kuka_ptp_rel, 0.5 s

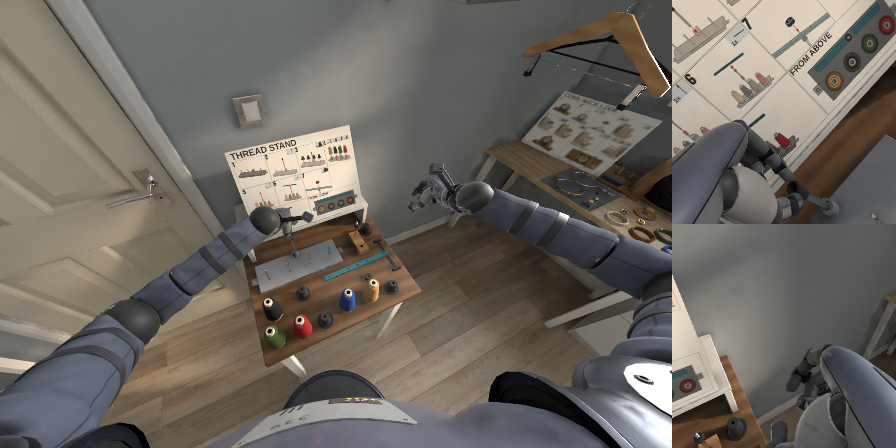R joints 47 65 -61 106 38 -44 95, 600 -291 273, 29 50 -82, 87 -50 0, 19, tips 17 23 106, 17 70 108, 7 44 74, -10 40 66, -22 39 60. L joints 41 26 -57 91 18 -68 56, 601 100 162, 3 -6 -100, -100 -1 -3, 7, tips 15 -30 125, 16 -59 125, 7 -45 63, -10 -43 56, -22 -42 51. Torso joints 800. Base. Camera 126 -8 766, 63 -7 -77, -10 -99 0

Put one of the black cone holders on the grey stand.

R: PTP_REL {A1 0.03, A2 0.03, A3 0.00, A4 -0.03, A5 0.10, A6 0.03, A7 -0.07}
L: PTP_REL {A1 -9.17, A2 5.65, A3 2.32, A4 19.57, A5 -5.92, A6 -8.44, A7 15.41}
L: GRIP(27.1)
L: SET_thumb({thumb_x -0.1, thumb_y 11.8, thumb_z 0.3})
L: SET_index({index_x 0.4, index_y -15.5, index_z 0.3})
L: SET_middle({middle_x 0.2, middle_y 1.2, middle_z 8.4})
L: SET_ring({ring_x 0.2, ring_y 2.7, ring_z 5.5})
L: SET_little({little_x -0.6, little_y 1.5, little_z 5.8})
